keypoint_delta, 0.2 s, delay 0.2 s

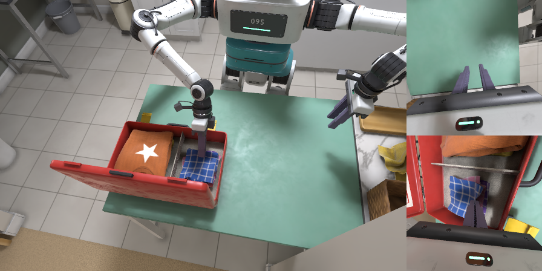R -87 880 438, -8 88 -46, 17 47 87, 3. L 374 770 487, -20 98 4, 18 0 98, 30. Base. Camera 932, -8 86 50, 100 9 0

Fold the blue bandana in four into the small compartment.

R500490496499498496500502504 L500500500 B500500500
